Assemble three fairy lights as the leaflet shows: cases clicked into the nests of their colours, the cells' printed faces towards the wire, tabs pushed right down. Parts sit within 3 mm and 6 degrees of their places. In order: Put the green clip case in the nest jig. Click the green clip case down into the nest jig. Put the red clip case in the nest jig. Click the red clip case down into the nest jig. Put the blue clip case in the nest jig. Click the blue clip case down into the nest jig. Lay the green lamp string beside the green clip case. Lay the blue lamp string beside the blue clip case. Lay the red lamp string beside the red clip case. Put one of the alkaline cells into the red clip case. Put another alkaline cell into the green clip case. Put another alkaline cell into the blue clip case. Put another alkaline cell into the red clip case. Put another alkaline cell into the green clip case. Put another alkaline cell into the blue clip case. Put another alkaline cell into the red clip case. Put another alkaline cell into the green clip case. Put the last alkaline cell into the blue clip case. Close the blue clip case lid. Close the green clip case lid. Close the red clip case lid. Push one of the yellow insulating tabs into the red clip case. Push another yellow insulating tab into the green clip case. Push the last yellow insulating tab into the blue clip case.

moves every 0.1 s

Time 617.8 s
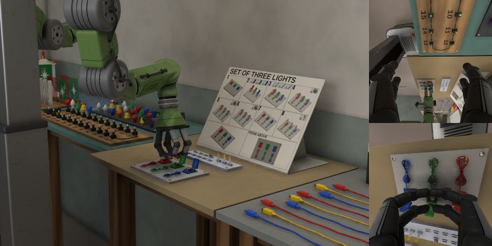C513 R490621644509598480441522578000t518492630i518506630m482511631r482489631e448552589 L433578732520593469583501556126t518574647i518426647m482426647r482574647e390530681

hold
R500500499500500500500
R499499499
hold
hold
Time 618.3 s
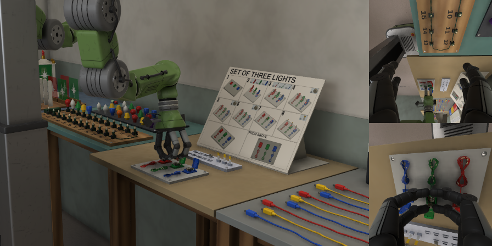C513 R490621644509597480441522578000t518492630i518506630m482511631r482489631e448552589 L433578732520593469583501556126t518574647i518426647m482426647r482574647e390530681

hold
R500502499
R500504499
R499504498
R498502497
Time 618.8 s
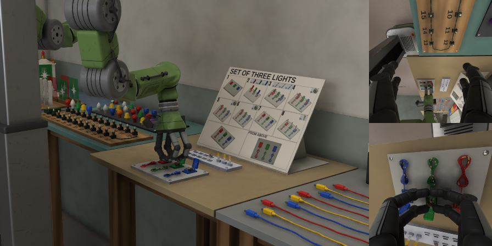C513 R490622644509598480441522578000t518492630i518506630m482511631r482489631e448552589 L433578732520593469583501556126t518574647i518426647m482426647r482574647e390530681

R498501498
R499502499
R500502499
R500503499
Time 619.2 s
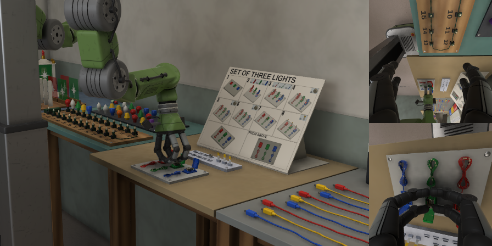C513 R490623644509597480441522578000t518492630i518506630m482511631r482489631e448552589 L433578732520593469583501556126t518574647i518426647m482426647r482574647e390530681

R499503499
R499503499
hold
hold
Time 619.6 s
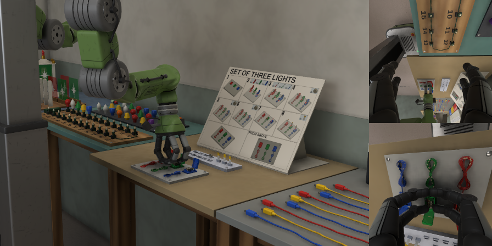C513 R490624644509597480441522578000t518492630i518506630m482511631r482489631e448552589 L433578732520593469583501556126t518574647i518426647m482426647r482574647e390530681

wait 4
R500499499t500499500i500500499m500497498r500504498
Rt500494501i500506501m500502499r500498499
Rt500489501i500512501m500508499r500492499
Rt500489501i500514501m500509500r500490500
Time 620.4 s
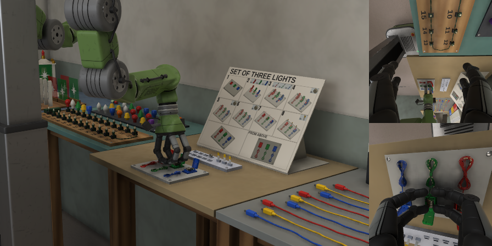C513 R490624644509598480441522578009t518486631i518511630m482513630r482487630e448552589 L433578732520593469583501556126t518574647i518426647m482426647r482574647e390530681

Rt500493500
hold
hold
Rm500501500
hold
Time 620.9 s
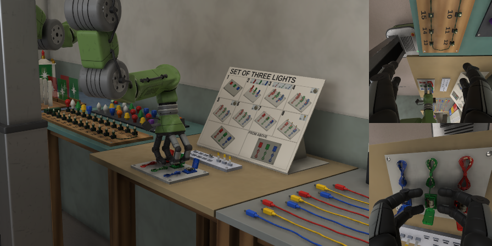C513 R490624644509598480441522578026t518479631i518521630m482521631r482479631e448552589 L433578732520593469583501556126t518574647i518426647m482426647r482574647e390530681

hold
R499497499500501501500
R499493499500501502500
R499492497502501506500
R498495495504501511500
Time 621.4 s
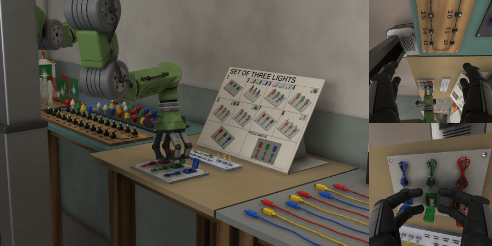C513 R490622643505598481441519579026t518479631i518521630m482521631r482479631e448552589 L433578732520593469583501556126t518574647i518426647m482426647r482574647e390530681

R497499495505501515500
R497501495505500516500
R498503496504500512500
R498505498502500506500
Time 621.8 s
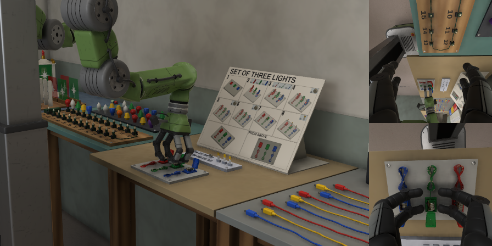C513 R488622642484598488440500580026t518479631i518521630m482521631r482479631e448552591 L433578732520593469583501556126t518574647i518426647m482426647r482574647e390530681

R498506500500500502500
R497504501
hold
R498500501
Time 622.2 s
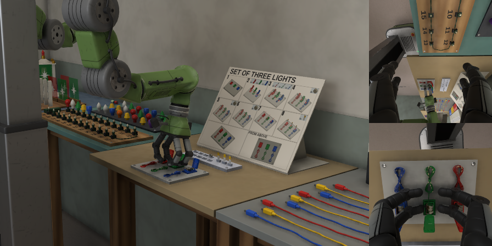C513 R487624642484598487440500580026t518479631i518521630m482521631r482479631e449552591 L433578732520593469583501556126t518574647i518426647m482426647r482574647e390530681

R499499501
R499499501
R500498499
R501497497
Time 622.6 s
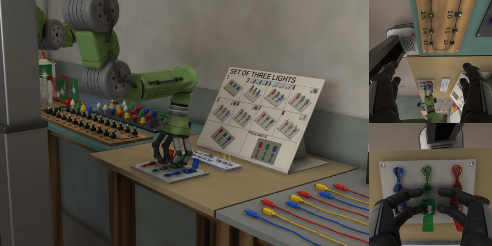C513 R487624643484598487440500580026t518479631i518521630m482521631r482479631e449552591 L433578732520593469583501556126t518574647i518426647m482426647r482574647e390530681

R502494496
R502492496
R501493497
R499496498
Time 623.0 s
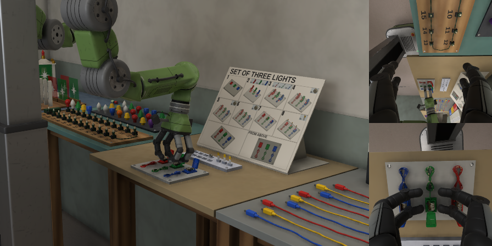C513 R488621642484598488440500580026t518479631i518521630m482521631r482479631e448552591 L433578732520593469583501556126t518574647i518426647m482426647r482574647e390530681

hold
hold
hold
R500493499t500505500i500495500m500495500r500505500
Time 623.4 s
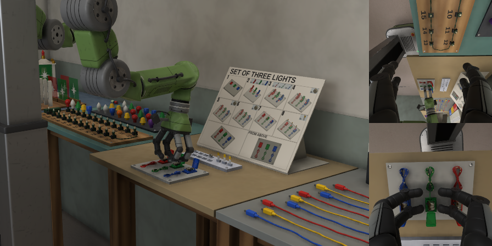C513 R488621642484598487440500580026t518480631i518521630m482521631r482479631e448552591 L433578732520593469583501556126t518574647i518426647m482426647r482574647e390530681

R500486500
R504481503500500499500t500504500i500495500m500495500r500505500
R508482507500500498500t500500499i500499499m500498499r500502499
R515488514499500496500t500502498i500496497m500495497r500505497
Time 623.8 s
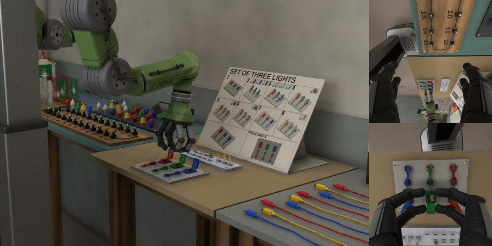C513 R490614644486598487440501580016t518484630i518516630m482516630r482485630e449551592 L433578732520593469583501556126t518574647i518426647m482426647r482574647e390530681

R522496521499500495500t500499500i500500501m500499500r500501500
R531499529499500492500t500501500i500496500m500496499r500504499
R536500534499500491500t500501501i500500501m500501501r500499501
R537500534500499490500t500502500i500498499m500498500r500502500
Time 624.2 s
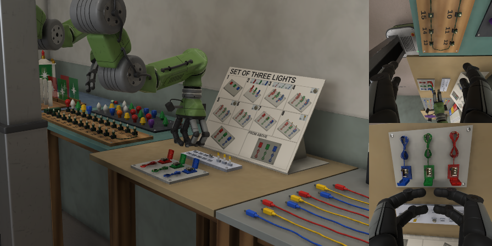C513 R504614656496599485440510579013t518485630i518514630m482513630r482487630e458550602 L433578732520593469583501556126t518574647i518426647m482426647r482574647e390530681

R535501531500499491500t500500501i500501501m500502501r500498501
R528504526500499492500
R521508520500500494500
R512517511500500496500
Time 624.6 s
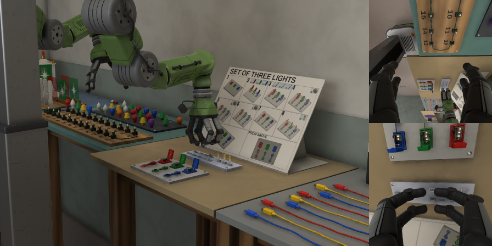C513 R515616666506599484441516579014t518485631i518514631m482514630r482486630e465549613 L433578732520593469583501556126t518574647i518426647m482426647r482574647e390530681

R505524504
R500522499
R499515498
R499508498
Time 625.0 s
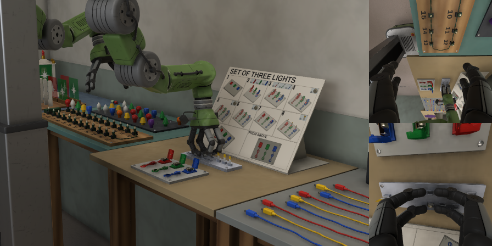C513 R516624667507599484441517579014t518485631i518514631m482515630r482485630e467549615 L433578732520593469583501556126t518574647i518426647m482426647r482574647e390530681

R500502499
hold
hold
Rt500503500i500497500m500498500r500502500
Rt500506500i500495500m500495500r500505500
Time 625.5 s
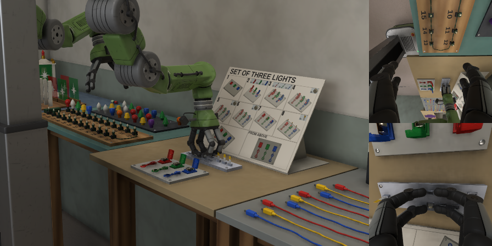C513 R516625667507599484441517579011t518487631i518513631m482514630r482486630e467549615 L433578732520593469583501556126t518574647i518426647m482426647r482574647e390530681

Ri500495500
Rt500504500i500495500m500495500r500505500
Rt500504500i500495500m500500501r500500501
Ri500495500m500500499r500500499
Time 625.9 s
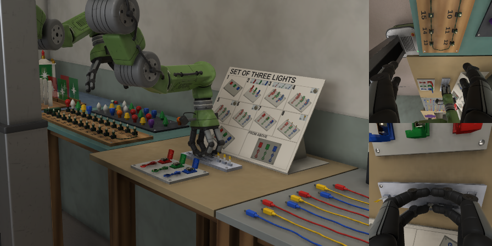C513 R516624667507599485441517579000t518493631i518507631m482511631r482489631e466549615 L433578732520593469583501556126t518574647i518426647m482426647r482574647e390530681

Ri500498499m500499499r500501499
Rt500500498i500497497m500495497r500505497
Rm500496498r500505498
R499498499i500498498
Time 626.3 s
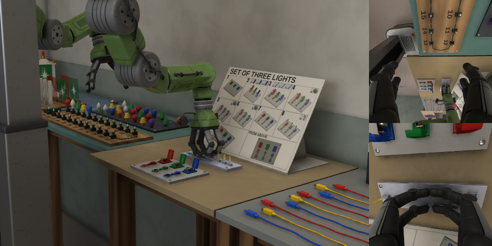C513 R516624667507599484441517579000t518492630i518506629m482511631r482489631e466549615 L433578732520593469583501556126t518574647i518426647m482426647r482574647e390530681

R499496499
R500492499
R500487499
R500480499
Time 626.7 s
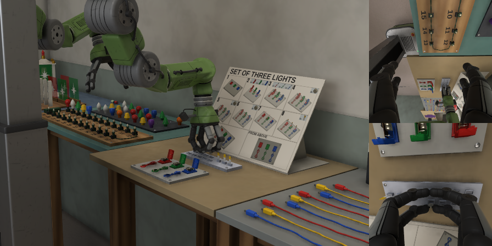C513 R516621667507599485441516579000t518492630i518506629m482511631r482489631e466549615 L433578732520593469583501556126t518574647i518426647m482426647r482574647e390530681

R498476497
R495479490
R491486481499500499500
R487493471
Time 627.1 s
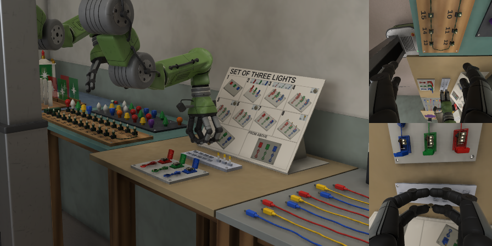C513 R513613662508598484441517579000t518492630i518506629m482511631r482489631e463549611 L433578732520593469583501556126t518574647i518426647m482426647r482574647e390530681

R484497465498500500500
R481500458498500500500
R479500455498500499500
R479500456497500499500
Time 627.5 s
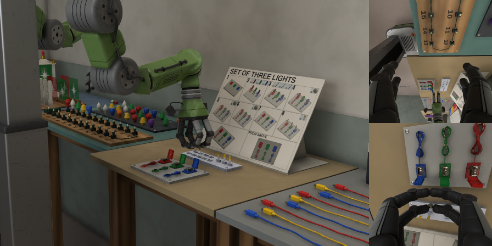C513 R505613645509598482441519578000t518492630i518506629m482511631r482489631e453551597 L433578732520593469583501556126t518574647i518426647m482426647r482574647e390530681

R481500461
R485502468498500500500
R489505475
R493512485
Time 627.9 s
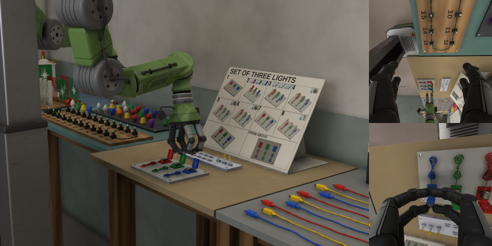C513 R500614633509598480441521578000t518492630i518506629m482511631r482489631e445551587 L433578732520593469583501556126t518574647i518426647m482426647r482574647e390530681

R496518493
R499517498
R499513499
hold
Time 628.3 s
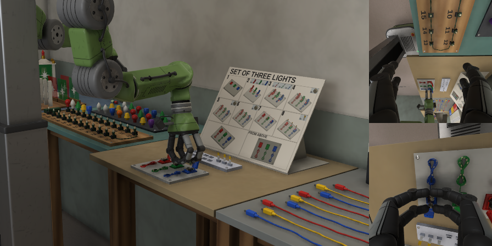C513 R499621632509598480441521578000t518492630i518506629m482511631r482489631e444551586 L433578732520593469583501556126t518574647i518426647m482426647r482574647e390530681

hold
hold
R500500499
hold
hold
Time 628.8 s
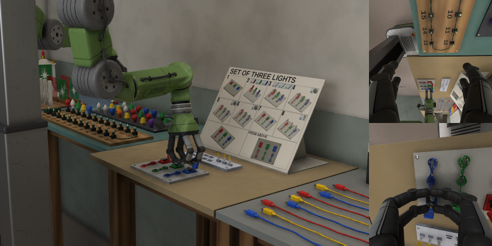C513 R499621632509598480441521578000t518492630i518506629m482511631r482489631e444552586 L433578732520593469583501556126t518574647i518426647m482426647r482574647e390530681

R499502499
R499504498
R498504497
R498502497
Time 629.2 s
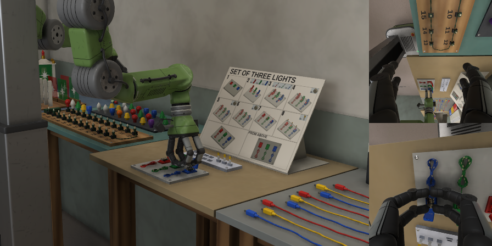C513 R499622631509598480441521578000t518492630i518506629m482511631r482489631e444552586 L433578732520593469583501556126t518574647i518426647m482426647r482574647e390530681

R498501498
R498501499
R499502499
R499503499
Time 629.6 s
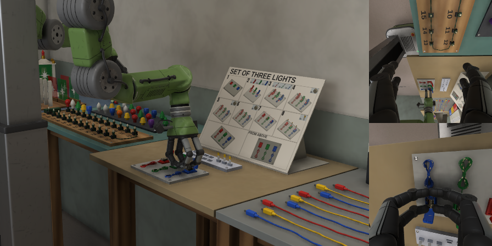C513 R499623631509598480441521578000t518492630i518506629m482511631r482489631e444552585 L433578732520593469583501556126t518574647i518426647m482426647r482574647e390530681

R500503499
R500503500
hold
hold
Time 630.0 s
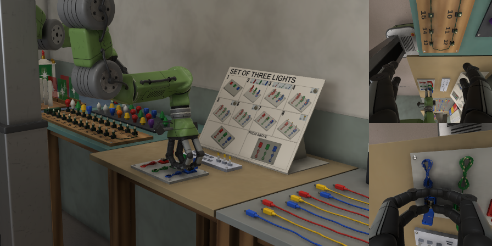C513 R499624631509598480441521578000t518492630i518506629m482511631r482489631e444552586 L433578732520593469583501556126t518574647i518426647m482426647r482574647e390530681

Rm500495498
Rr500504498
hold
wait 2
Rt500498500i500503500m500499498r500501498
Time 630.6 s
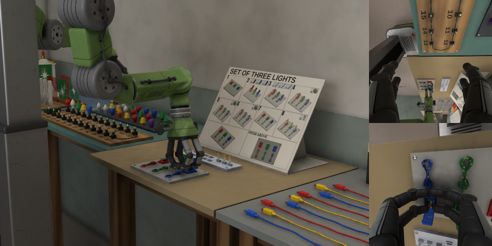C513 R499624631509598480441521578000t518492630i518506629m482511631r482489631e444552586 L433578732520593469583501556126t518574647i518426647m482426647r482574647e390530681

Rt500491501i500510501m500505499r500495499
Rt500488501i500514501m500509500r500490500
Rt500490501i500512501m500509501
Rt500495500
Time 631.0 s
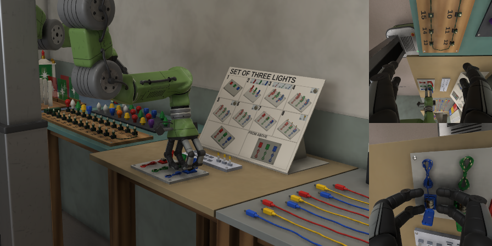C513 R499624631509598480441521578024t518480631i518520631m482520631r482480631e444552586 L433578732520593469583501556126t518574647i518426647m482426647r482574647e390530681

hold
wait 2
R499500499
R499499499
R499495499500500501500
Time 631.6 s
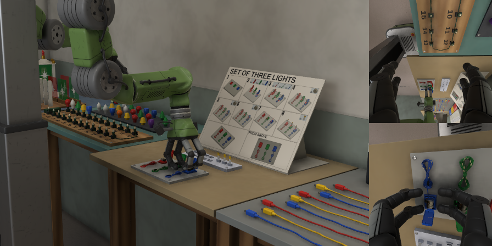C513 R499624631509598480441521578026t518479631i518521631m482521631r482479631e444552586 L433578732520593469583501556126t518574647i518426647m482426647r482574647e390530681

R499491498501501503500
R499493496502501508500
R498497495504501514500
R498499495505501516500
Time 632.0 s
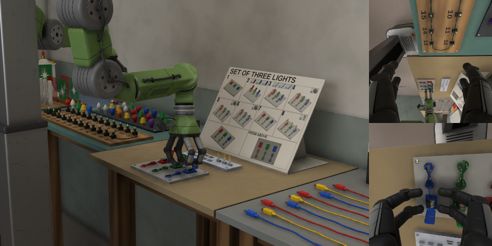C513 R498622630498599483440512579026t518479631i518521631m482521631r482479631e444552588 L433578732520593469583501556126t518574647i518426647m482426647r482574647e390530681

R498501496505501514500
R497504497503500509500
R498506499501500504500
R497505500
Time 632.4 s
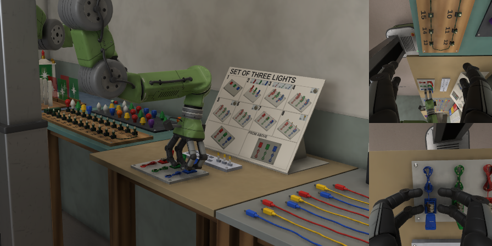C513 R497623630484598488440500580026t518479631i518521631m482521631r482479631e447552590 L433578732520593469583501556126t518574647i518426647m482426647r482574647e390530681

R497503501
R498500502
R499499502
R499499501
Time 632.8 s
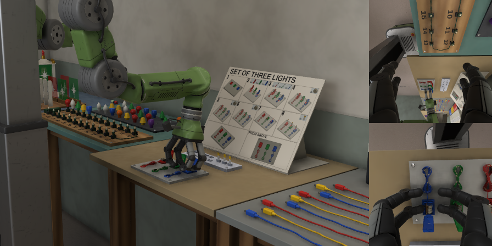C513 R496624630484598488440500580026t518479631i518521631m482521631r482479631e447552591 L433578732520593469583501556126t518574647i518426647m482426647r482574647e390530681

hold
R500498497
R502496496
R502493496
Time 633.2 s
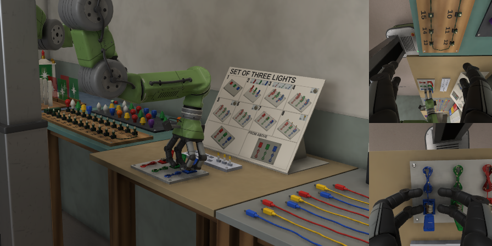C513 R497623630484598488440500580026t518479631i518521631m482521631r482479631e447552590 L433578732520593469583501556126t518574647i518426647m482426647r482574647e390530681

R501492497
R500494498
hold
hold
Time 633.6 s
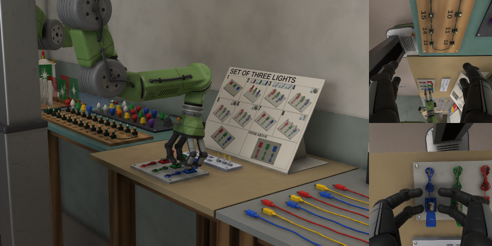C513 R497621629484598488440500580026t518479631i518521631m482521631r482479631e446551590 L433578732520593469583501556126t518574647i518426647m482426647r482574647e390530681

hold
R500493500t500506500i500494500m500495500r500506500
R502486501i500490500r500511500
R508482506502500497500t500505500i500495500m500495500r500505500
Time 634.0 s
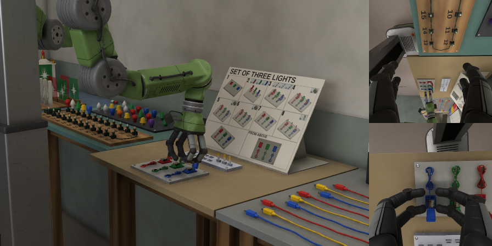C513 R498617630484598488440500580014t518484631i518515631m482517631r482486631e447551590 L433578732520593469583501556126t518574647i518426647m482426647r482574647e390530681

R516483511504500494500t500503500i500495500m500494500r500505500
R524490517506500492500i500497500m500495500r500503500
R529497522508500490500t500503500i500497500m500496500
R529502522508500490500t500499499i500499499m500499499r500501499
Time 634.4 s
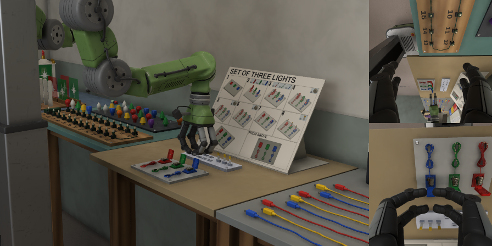C513 R508614638496600497440500580008t518487631i518511631m482511631r482489631e449551593 L433578732520593469583501556126t518574647i518426647m482426647r482574647e390530681

R526504519507500491500t500502499i500496498m500496498r500504498
R518510513505500494500t500502500i500499500m500499500r500501500
R509516506504500496500t500502500i500498499m500497499r500502499
R497516498t500504498i500494497m500494497r500506497
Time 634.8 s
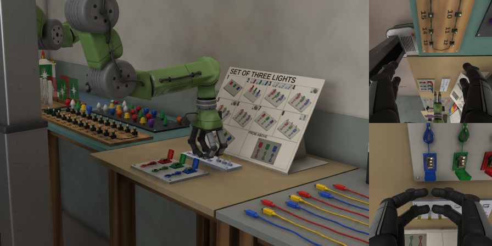C513 R515619643503600503440500580004t518489630i518509630m482509630r482491630e452552594 L433578732520593469583501556126t518574647i518426647m482426647r482574647e390530681

R488511491t500501501i500501501m500501501r500499501
R482505486500500499500t500500501
R479502483
R480501484
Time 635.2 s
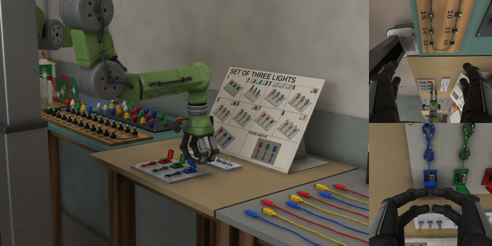C513 R508621637504600503440500580004t518490630i518510631m482510631r482490631e445552590 L433578732520593469583501556126t518574647i518426647m482426647r482574647e390530681

R483503487
R489506492
R494509495
R496511497
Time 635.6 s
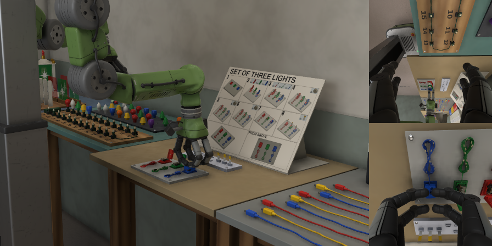C513 R505623635505600503440500580003t518491629i518510629m482510631r482490631e441552586 L433578732521593469583501556126t518574647i518426647m482426647r482574647e390530681

R497514497
R498515498t500498503
R498517497i500502504
R498517497t500497504i500503504m500499499r500501499
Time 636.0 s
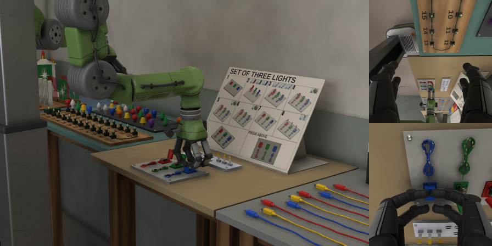C513 R504624635505600503440500580002t518491626i518509626m482510631r482490631e442552587 L432578732521593469583500556126t518574647i518426647m482426647r482574647e390530681

Rt500500503i500499502m500495497r500505497
Rt500502502i500496501m500491495r500508495
Rt500504502i500494500m500491495r500509495
Rt500502503
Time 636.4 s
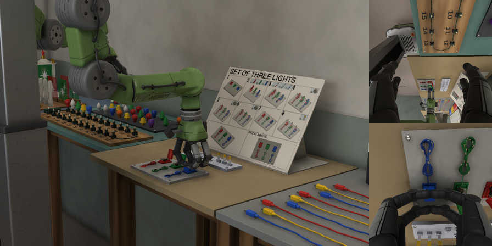C513 R504625635504600502440500580000t518494623i518507623m482506628r482494628e442552587 L432578732521593469583500556126t518574647i518426647m482426647r482574647e390530681

R499508496i500496503r500506497
R499501496
R500493497
R503488499t500501502m500495497r500505497
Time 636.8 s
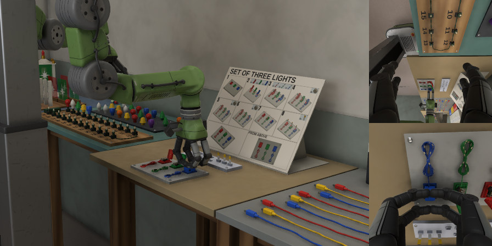C513 R504623635504600502440500580000t518493628i518506627m482506628r482494628e441552586 L433578732520593469583501556126t518574647i518426647m482426647r482574647e390530681

R510488505t500501501i500498500m500497499r500503499
R515494511t500496503i500505503m500504502r500496502
R520498517
R522500522
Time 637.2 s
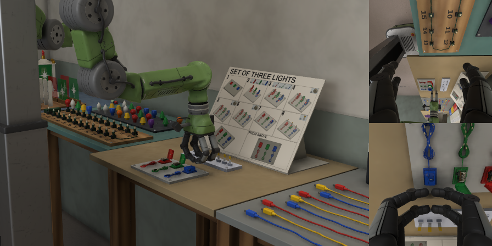C513 R511621640504600503440500580004t518490630i518510630m482509630r482491630e446552590 L433578732521593469583501556126t518574647i518426647m482426647r482574647e390530681

R512501525i500501501m500502501r500498501
R499501527
R487501526
R481500524
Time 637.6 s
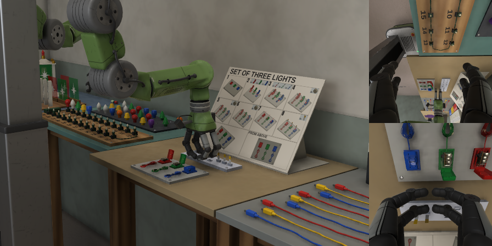C513 R509621652504600502440501580005t518489631i518510631m482510631r482490630e452553596 L433578732520593469583501556126t518574647i518426647m482426647r482574647e390530681

R476500513
R476499501
R476500490
R478500485
